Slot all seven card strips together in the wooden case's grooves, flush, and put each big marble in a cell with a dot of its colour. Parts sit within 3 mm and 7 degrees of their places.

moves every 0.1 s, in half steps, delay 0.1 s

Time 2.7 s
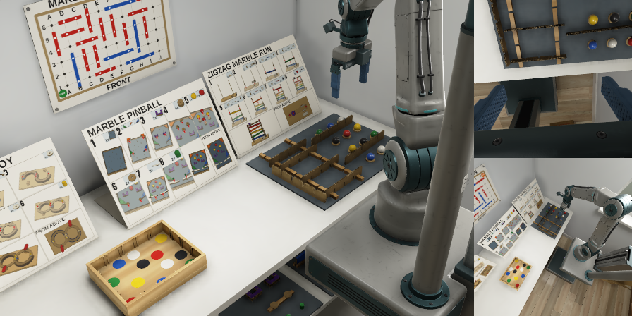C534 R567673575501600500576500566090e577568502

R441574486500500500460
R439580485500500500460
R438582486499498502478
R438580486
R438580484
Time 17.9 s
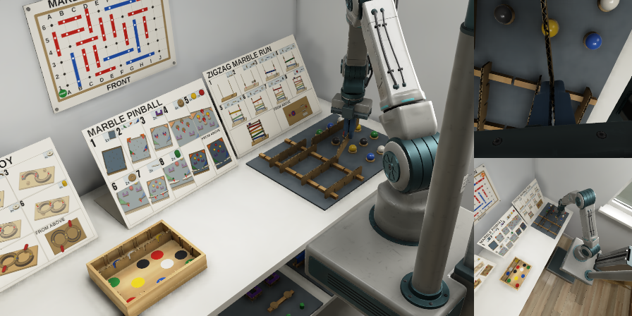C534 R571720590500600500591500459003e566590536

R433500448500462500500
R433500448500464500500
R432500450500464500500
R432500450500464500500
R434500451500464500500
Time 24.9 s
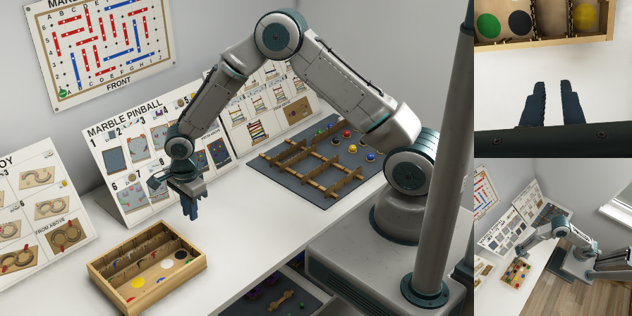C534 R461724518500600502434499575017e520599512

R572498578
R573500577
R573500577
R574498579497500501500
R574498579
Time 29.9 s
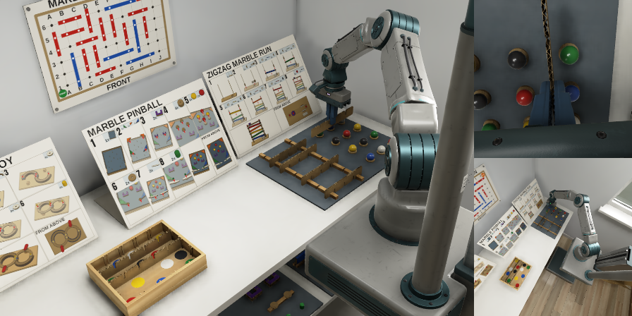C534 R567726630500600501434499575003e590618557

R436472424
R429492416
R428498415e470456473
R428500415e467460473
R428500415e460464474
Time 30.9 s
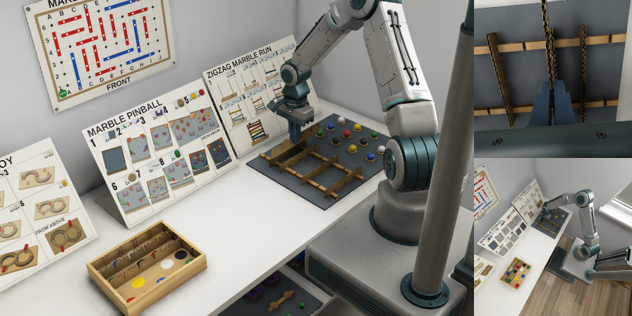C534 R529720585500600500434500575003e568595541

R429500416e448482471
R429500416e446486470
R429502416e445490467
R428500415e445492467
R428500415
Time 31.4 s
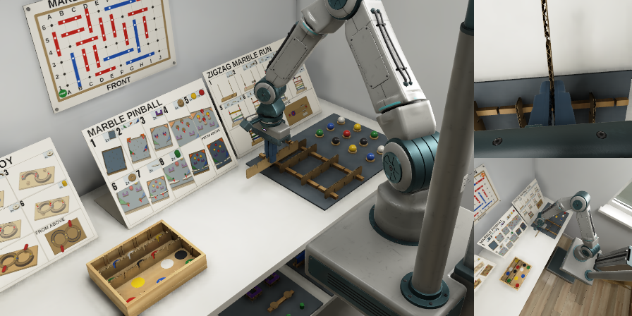C534 R509721562500600500434500575003e553591532

R428500415
R428500415498500499500
R429500416
R429500416
R429500416
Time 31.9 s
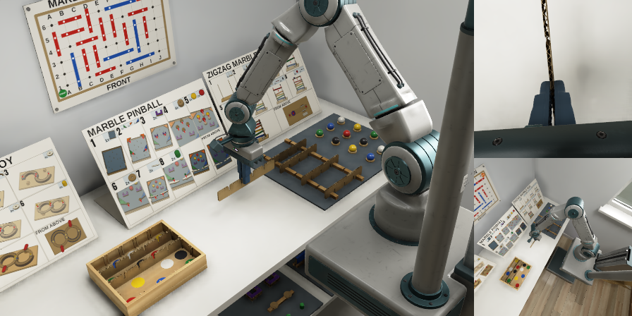C534 R489721539500600500434500575003e538591522

R429500416
R429502416
R428502415
R428500415
R429500416
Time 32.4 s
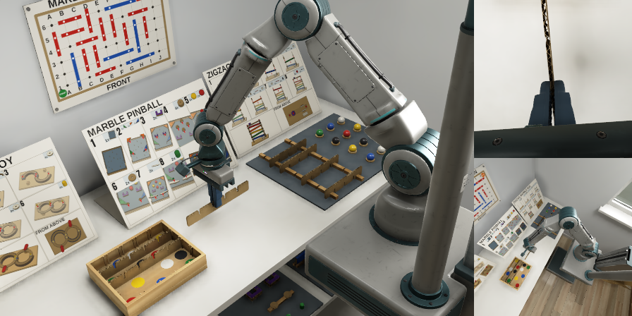C534 R470721516500600500434500575003e524594510

R430500414
R429500416
R429500416
R429500416
R429504416
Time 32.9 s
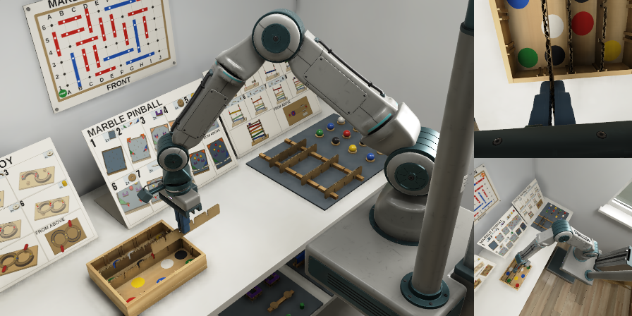C534 R450721492500600500434500575003e511601498

R432508419
R444516434
R462520454
R481514477
hold
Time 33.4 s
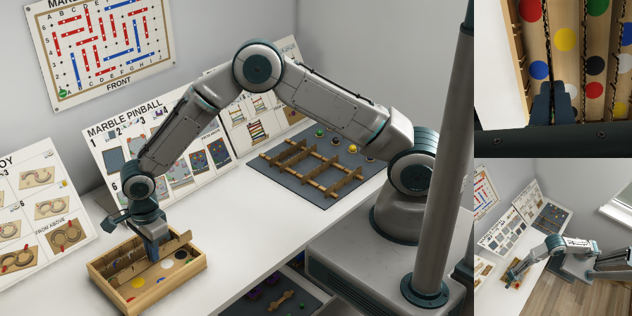C534 R435725475500600500434500575003e502610489

R500500500
hold
R500502500
R501512503
R501522503502500501500
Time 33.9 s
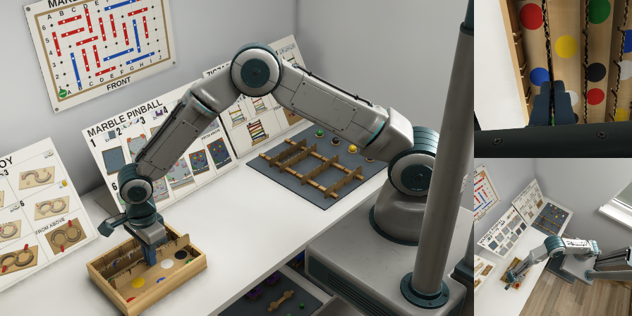C534 R435725475500600500434500575003e502611489

R500526500
R500524500
R501528503
R501532503
R500530500
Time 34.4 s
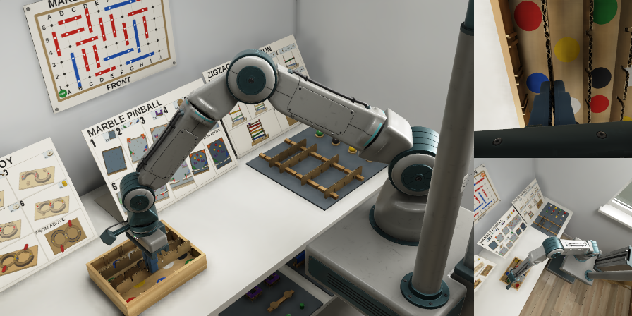C534 R435733475499600501434499575003e499615488

R500522500
R500514500
hold
hold
R500504500500500500511
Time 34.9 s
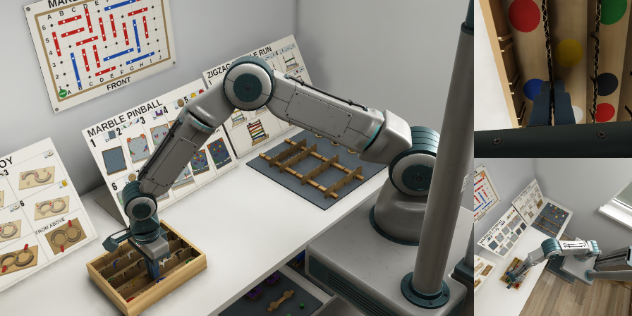C534 R435736475499600501434499575003e498617488

hold
hold
hold
R500482500
R500454500
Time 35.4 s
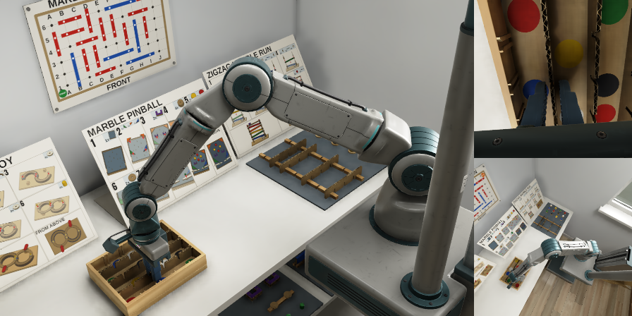C534 R435737475499600501434499575014e498616488

R519440516500500500503
R549446543
R570464563
R579482571
R582494573
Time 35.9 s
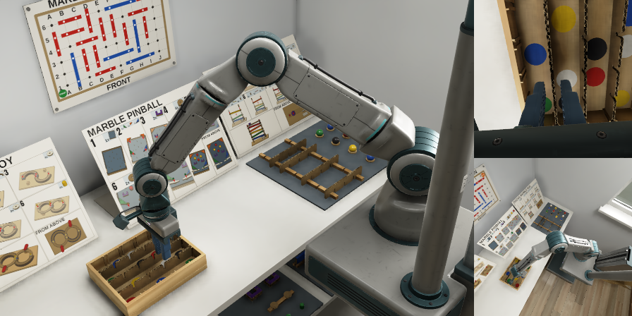C534 R446724485499600501434499575017e509602495

R584498574
R584498574
R582498573
R582500573
R582500573
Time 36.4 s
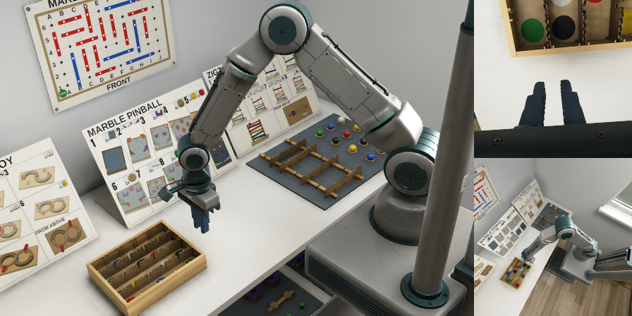C534 R469724505499600501434499575017e522593506

R581498574
R581498574
R584498574
R584498574
R582498573
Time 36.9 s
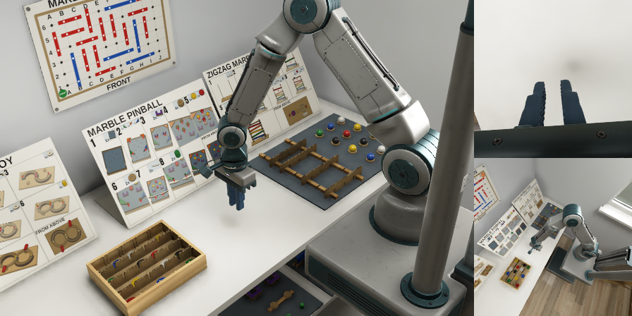C534 R492723525499600500434499575017e537588517

R582498573
R582500573
R582500573
R582498573
R582498573
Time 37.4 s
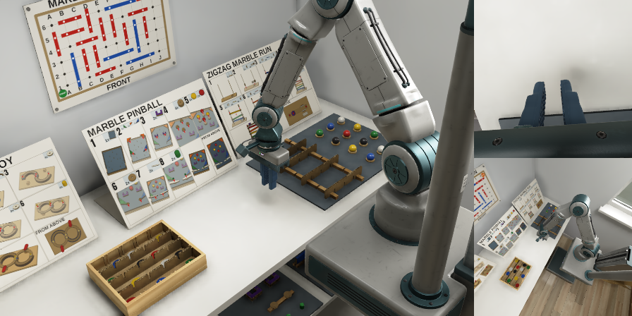C534 R514723545499600500434500575017e554587527

R582498573
R581498574
R584500574
R582502573
R571510564
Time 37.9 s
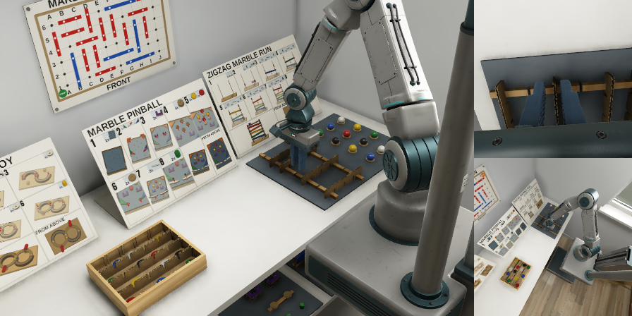C534 R537723565499600500434500575017e573589536

R555520549
R534520530
R513508513
hold
hold
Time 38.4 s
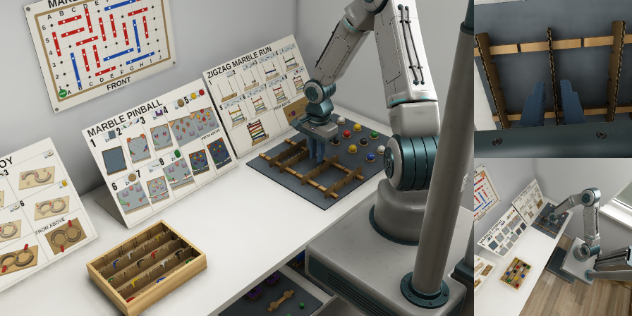C534 R548726574500600500434500575017e578592540

hold
R500520500
R498540499
R498548499
R500546500
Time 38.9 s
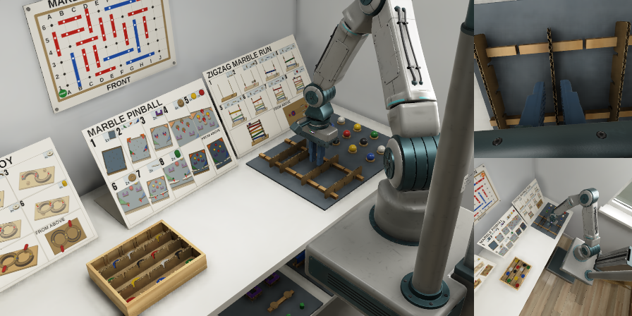C534 R547732574500600500434500575017e575596543

R500538500
R499528502
R500514500
hold
hold
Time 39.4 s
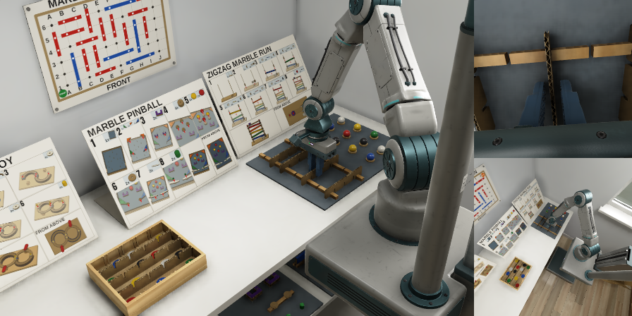C534 R547739574500600500434500575017e573601547

R500500500500500500483
hold
hold
hold
R500494500
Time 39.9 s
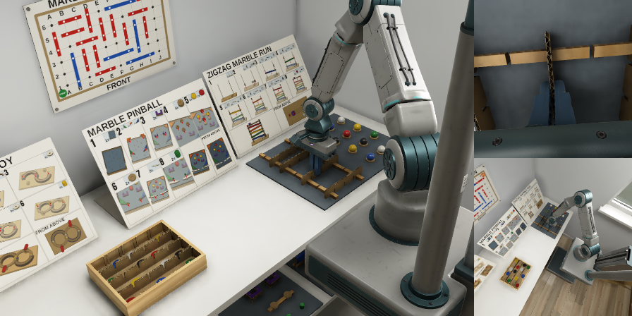C534 R547739574500600500434500575003e573601547

R500470500
R497442498500502500500
R484422488500506500500
R468418476498510499500
R443442459498518499500
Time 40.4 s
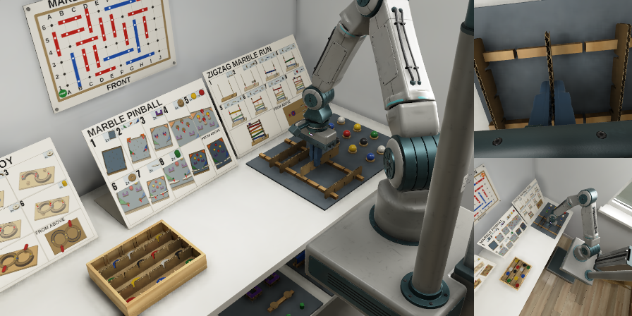C534 R545726572500600500436500577003e575590537

R424470445500526500500
R414490437500528500500
R413498436498530499500
R413502436498530499500
R412502438500530500500
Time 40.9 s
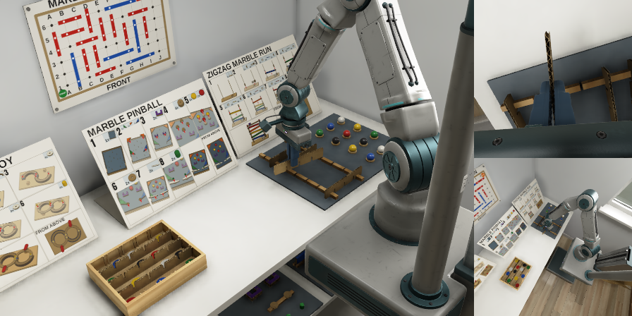C534 R524720557500600500458500591003e557586528

R411500435499528502500
R413500436499528502500
R413502436500530500500
R412502438500530500500
R413500436500530500500
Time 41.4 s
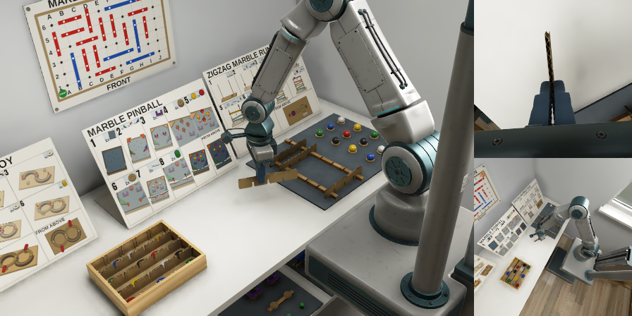C534 R499720539500600500484500599003e539587518

R414500437500530500500
R413500436500528500500
R412502438500528500500
R413500436499530502500
R413500436499530502500
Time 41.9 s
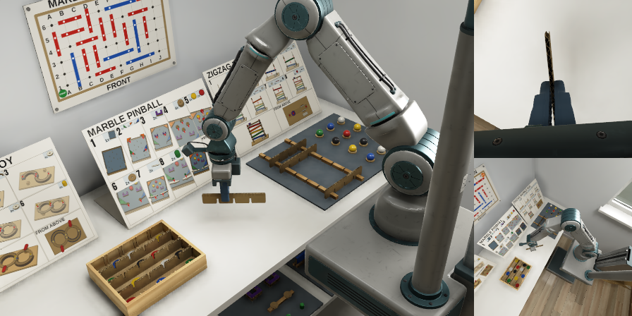C534 R475721522500600500513500599003e524591505

R413500436500528500500
R414502437500530500500
R412500438500530500500
R413500439500530500500
R413502436500528500500
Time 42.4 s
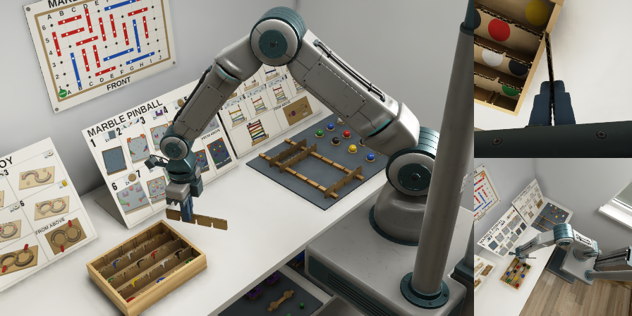C534 R451721505500600500540500592003e510600492

R413502436499528502500
R413500436499530502500
R413500439500530500500
R413504439500528500500
R417508441500528500500
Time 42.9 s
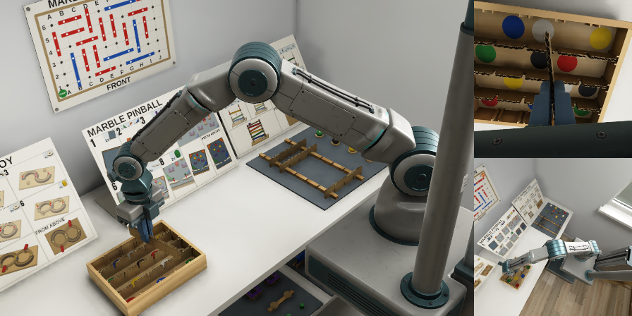C534 R427721487500600500564500577003e498615479

R434516451499522502500
R454522468499516502500
R476516486
hold
hold
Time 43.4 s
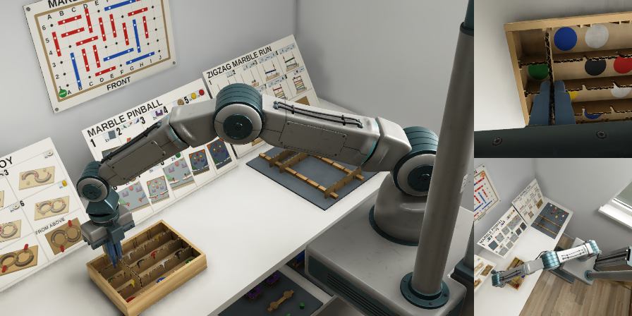C534 R413725478500600500575500566003e492627474

hold
R501512503503500499500
R501522503504500500500
R500526500
R502524501
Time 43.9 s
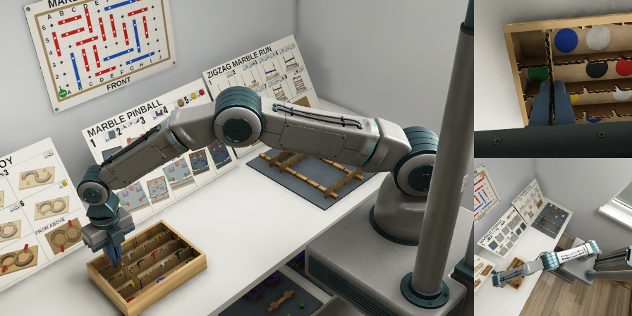C534 R413728478500600501575499566003e492629474

R501528503
R499532502
R500532500
R500524500
R500512500
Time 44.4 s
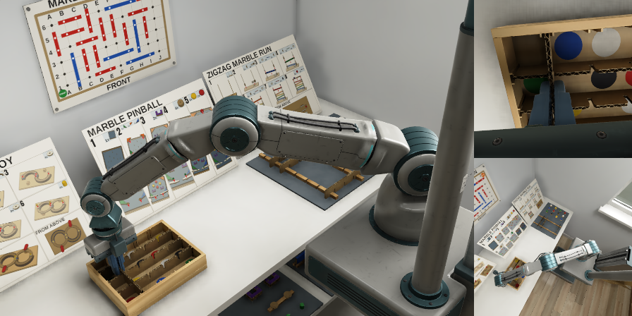C534 R413736478500600502575499566003e490634474

hold
hold
R502504501500502500511
hold
R500502500500500500500
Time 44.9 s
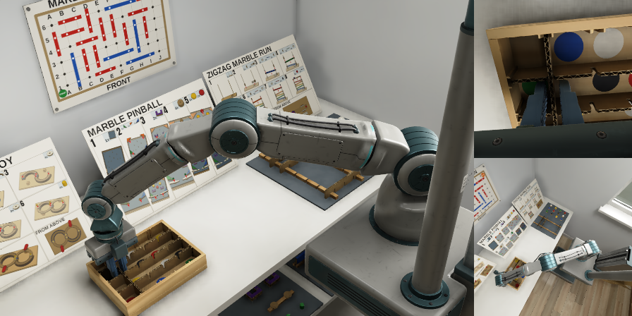C534 R414737478500600502575499566014e490634474

R500498500
R500482500
R502452501
R519438516500492500503
R548446545500482500500
